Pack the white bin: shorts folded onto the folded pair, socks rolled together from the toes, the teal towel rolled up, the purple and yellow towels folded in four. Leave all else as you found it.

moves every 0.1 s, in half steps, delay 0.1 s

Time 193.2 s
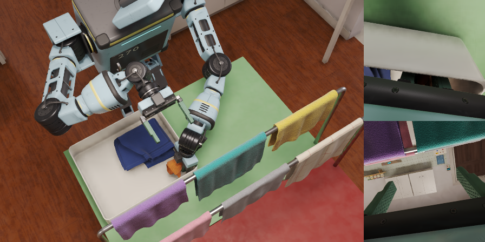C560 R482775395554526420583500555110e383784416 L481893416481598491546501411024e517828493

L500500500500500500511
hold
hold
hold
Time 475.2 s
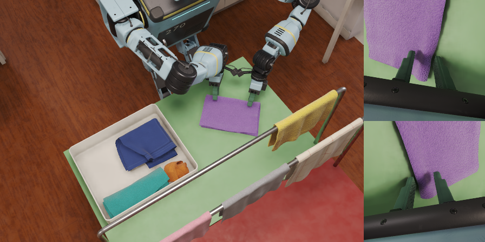C560 R520893503500590457478458412034e483807468 L556893493479590462522542588034e612819571

R507498527 L508498526
R509496528 L507496527
R508488526 L506488527
R505482522 L505482522
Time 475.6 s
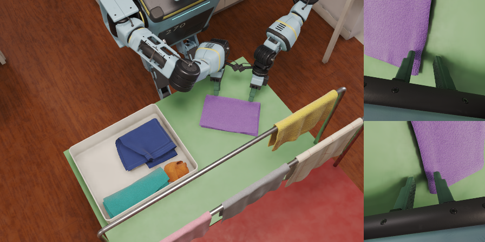C560 R522892509500590457478458412034e486809471 L557892499479590462522542588034e614818576

R503486512 L503486512
hold
hold
hold
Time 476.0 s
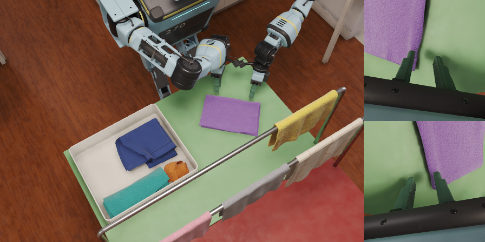C560 R522890511500590457478458412034e488808473 L558890501479590462522542588034e615816579

hold
R496490494503494499503 L501488498503494499503
R493478486505486498507 L499476497506486501506
R493466473508478497500 L495464496510480502500
R493460462511472496504 L492460494513474501504
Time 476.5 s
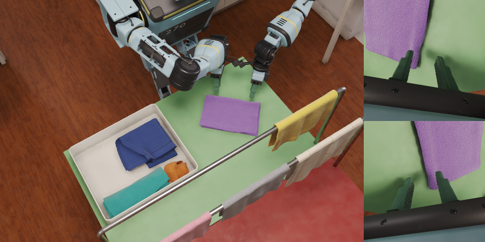C560 R522887510503591459483460410041e486805470 L558887501481591463518541590040e615815578

R495460452512470497500e437448445 L490460489513472501500
R497466448512470497500e433452450 L487464490512472503503
R498474455512470499500 L489472491509470504500e494486469
R501482463511470500505 L489482491509470504503
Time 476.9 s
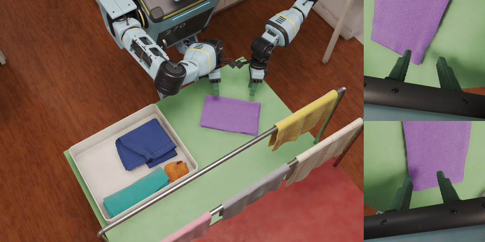C560 R521879500514594468502467406045e473795459 L556879499487594468498532595047e614813573

R502486461513470501500 L487486490508470506500
R502488457513468501503 L485486489507470508500
R503488455513468501500 L483488488508470506500
R505488454510470502500 L482490487508470506505
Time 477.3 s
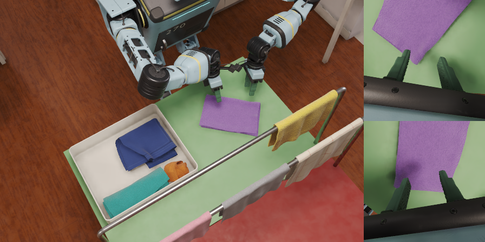C560 R521875490520596480526475407053e459790452 L553875497490595471474525593050e612812567

R506488452510470502500e452484485 L482490486506470507500
R507490455513468501505e457486489 L484490486506470507500
R508492458511468500500 L482490487508470506500
R508492462511468500500 L482492487508470506505
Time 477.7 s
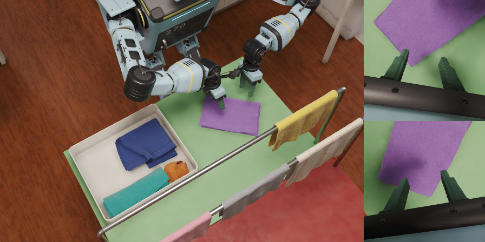C560 R523873480523597493547483414058e448787448 L549873494491596474452519586055e610812560

R509496469511468500500 L483498490507470508500
R511496474511468500505 L483498490506470507500
R512500479509466504500 L484500491504470506500
R513500480506466505500 L484500493502468505504
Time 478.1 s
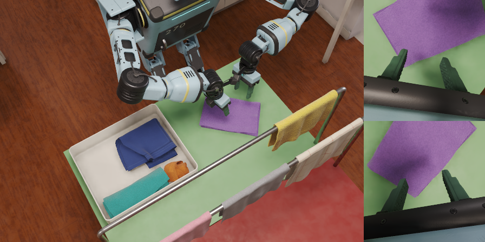C560 R525871472522597506567489427063e443789447 L545872492492597478433511573060e607814555

R513502482505468504500e514510502 L484502493501468507500e491506485
R514504482505468502504e516510503 L481504494501468507500
R514506484505466504500 L483506494501468507500
R515506487505466504500 L483508494499468506505
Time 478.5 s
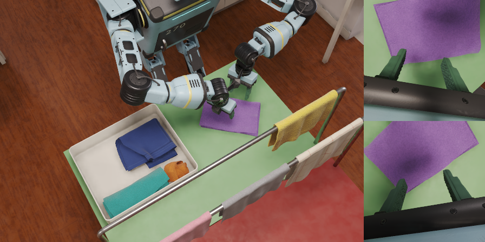C560 R528872468517598515584494445067e446792447 L541872490493597478416506554064e604815551

R517508492505468504500 L486510498500468504500
R515510496505470504503 L485510500502470505500
R513510501503474503500 L487510501502476505500
R510508502504482502500 L493510501500482504500
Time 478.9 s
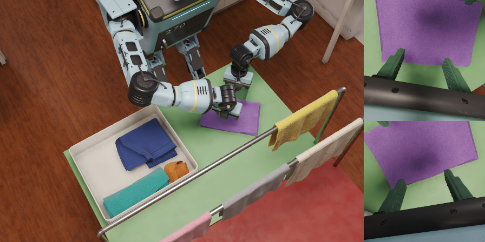C560 R531874466509597521595499467070e452796449 L538874489494597477405502532069e602819549

R506504501502490501500 L496504500499490502500
hold
L500500500
hold
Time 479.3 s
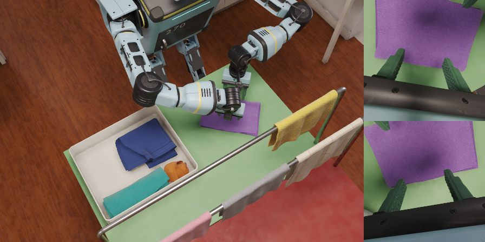C560 R532875466506597523597500476070e455798450 L537875489495597477403500524069e601821549

R500502500 L500502500
R501508503 L499508502
R504518506500498500500 L499518506500498500500
R505530509500496500500e514510504 L502530510502496501500
R507538510498496499500 L501538512502494501500
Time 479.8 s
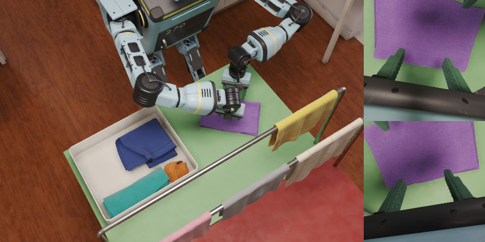C560 R533877467506597523597500477070e455800450 L537877490495597476403500524069e601822549

R507540508497496501500 L502540510503494499500e498516505
R504542506497494501500 L501540507502494501500e496512505
R501544503 L499544502
R500544500 L499544502500500500500
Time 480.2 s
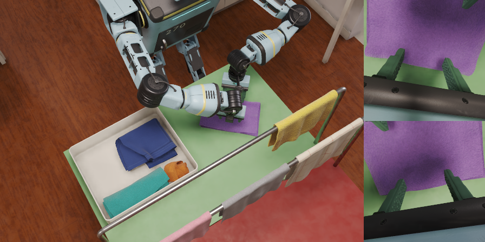C560 R534886469504597522598500480070e459803452 L537886492495597478402500519069e600826550

R500534500 L500534500
R500524500 L500522500
R500512500 L500512500
hold
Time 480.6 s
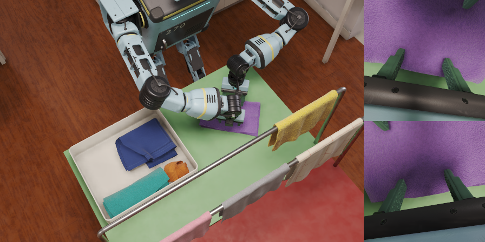C560 R534894469504598522598500481070e460809453 L537893492495597478402500519069e599830551

L500500500
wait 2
R500502500 L500502500
R500506500
R501508503 L500504500
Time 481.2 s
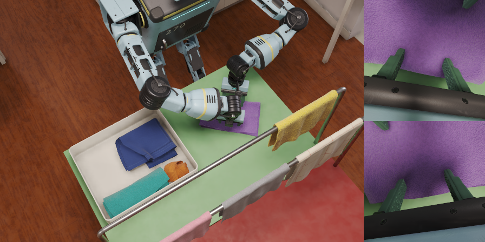C560 R534894469504598522598500481070e460809453 L537894492495597478402500519069e599830552

R501508503 L499504497
R501508503
R499508502 L500502500
R499508502 L500504500
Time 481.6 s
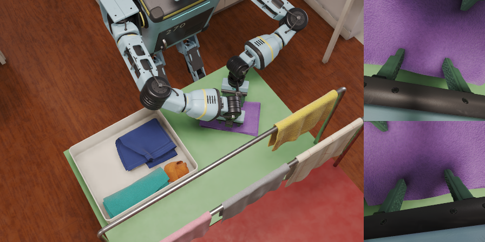C560 R534896469505598522598500481070e461810453 L537895492495597478402500519069e599830551

R499508502
hold
hold
R499506502502500501490 L500504500500500500490
R499506502502500501490 L500504500500500500490
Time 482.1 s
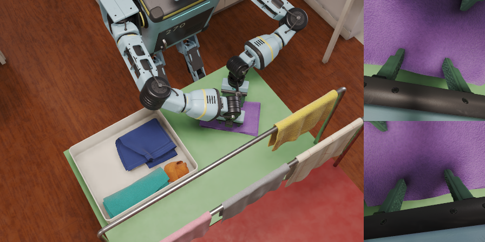C560 R534896469505598521598499480070e460810453 L537895492495597478402500519069e599830551

R499508502501500503496
R499506502499500502503 L500504500500500500503
R497506501500500500493 L501504498500500500495
R498506499502500501490 L501504498500500500490
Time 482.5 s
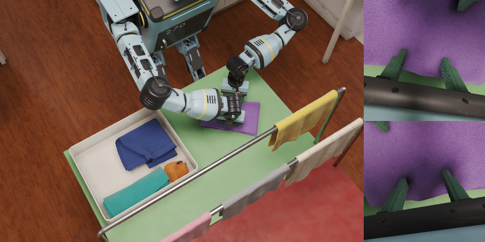C560 R534896469505598521598499480062e461810453 L537895492495597478402500519062e599831551

hold
R498508499499498502504 L500506500500500500504
R498508499499498502496 L500506500500500500496
L500504500500500500490
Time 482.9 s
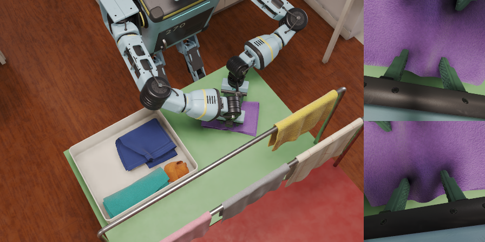C560 R534896469505598522598499481057e461810453 L537895492495597477402500519054e599831551

hold
R497506501 L502506501503500499504
R497506501500500500492 L502506501503500499496
L500504500500500500500
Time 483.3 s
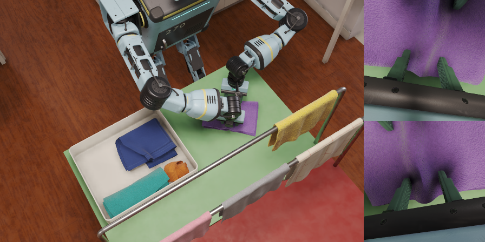C560 R534896469505598522598499481043e461810453 L537895492496597478402500519050e599831551

hold
R498508499 L503506499
R498508499501500503493 L503506499500500500491
hold
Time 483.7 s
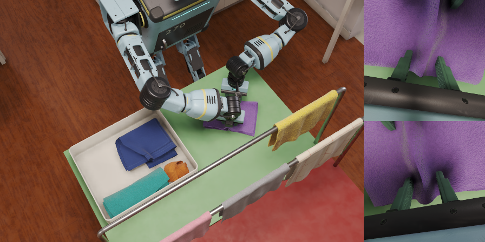C560 R534896469505597522598499481036e460810453 L537895492495597478402500519036e599831551

L500506500500500500503
hold
R497508501500500500493 L500504500502500501490
L502504501502500501490
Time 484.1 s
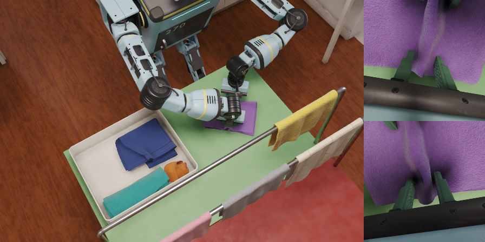C560 R534896469505597522598499481029e461811453 L537895492495597477402500519036e599831551

L502506501
R497506501 L500506500500500500503
R497506501501500503493 L500506500501500498495
R497508501 L500506500501500498490
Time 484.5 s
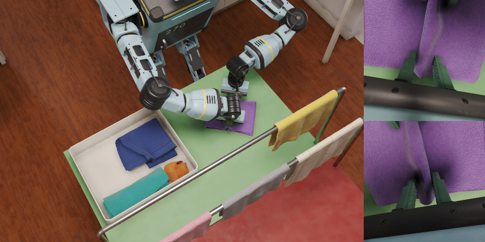C560 R534896469505597522598499481023e460810453 L537895492495597478402500519030e599831551

L502506501500500500497
L502506501500500500503
R498508499500500500493 L502506501500500500492
L500506500500500500490
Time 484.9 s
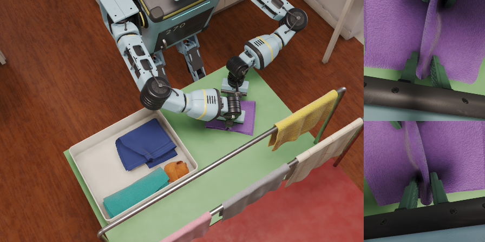C560 R534896470505597522598499481017e461811453 L537895492496597478402500519024e599831551

L500506500502498501494
hold
R498508499501500503492 L502506501500500500492
R497508501501500503492 L502506501500500500492
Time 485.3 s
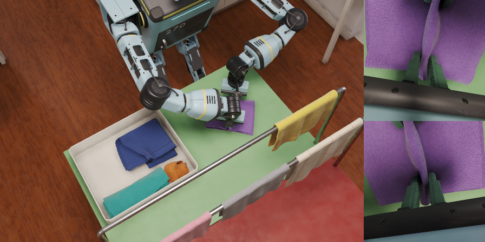C560 R534896469505597522598499481011e460811453 L537895492495597478402500519017e599831551

R496508500499500502495 L502506501500500500493
R496508500499500502495 L500506500502500501494
L500508500502500501495
L499506502500500500495
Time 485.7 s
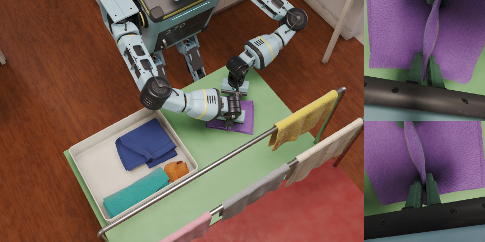C560 R534896470505597522598499481008e461811453 L537895492495597478402500519010e599831551

L499506502500500500495
hold
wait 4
R496498498 L501498503
R496486498 L501490503503500499500
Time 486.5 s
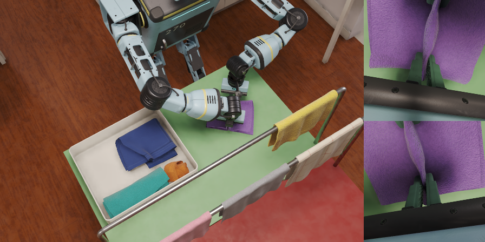C560 R534896470505597522598499481008e461811453 L537895492496597477402500519009e599831551

R499472497 L501476503
R498458495 L501462503502500501500
R497452497500504500500 L501458503502502501500
R497452497499508502500 L501458503502506501500
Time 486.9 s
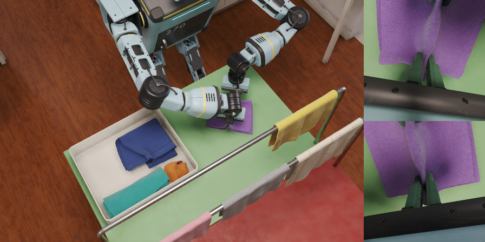C560 R534889469505597522598500481008e459807452 L537888492495597478402500519009e600828551

R495454496499510502500e490466493 L502456501503510499500
R494454495500512500500e486464492 L502456501503512499500
R491454496500512500500 L501456498502512501500
R490454498499512502500 L501456498502512501500
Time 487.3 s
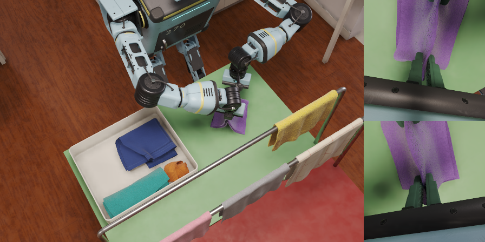C560 R533879469506597522596500473008e457801450 L537878492494598479404500527009e601823550

R491452496499512502500 L501454498500512500500e505466494
R490454498500512500500 L501454498500510500500
R490454498500510500500 L502454496502510501500
R490456498499510502500 L502456496503510499500
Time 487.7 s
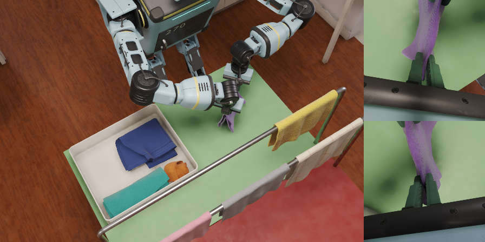C560 R531869469508597522594500466008e453795449 L537868491492597479406500534009e603817549

R492462499499508502500 L502464496501508498500
R493474497500506500500 L501474498500506500500
R496486498500504500500 L500486500
hold
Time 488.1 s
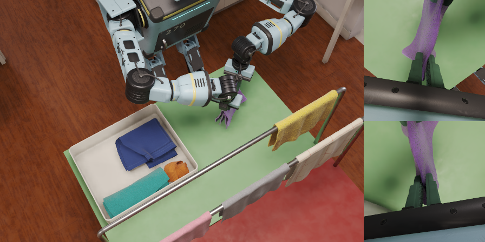C560 R529861469509597521592500461008e449791448 L538861490491598480408500538009e603813548

hold
hold
hold
hold
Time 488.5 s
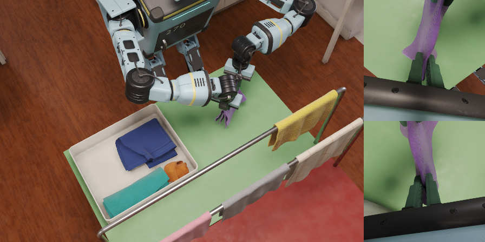C560 R529861469508597521592501461008e449790448 L537861490491598480408500538009e603812548

hold
hold
hold
hold
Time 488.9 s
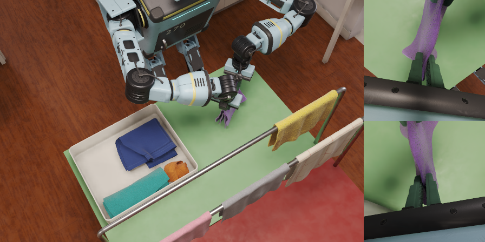C560 R529861469508597521592501461008e449790448 L537861490491598480408500538009e603812548

hold
hold
hold
hold
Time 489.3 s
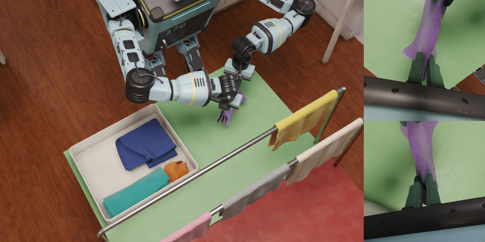C560 R529861469508597521592501461008e449790448 L537861490491598480408500538009e603812548

hold
hold
hold
hold
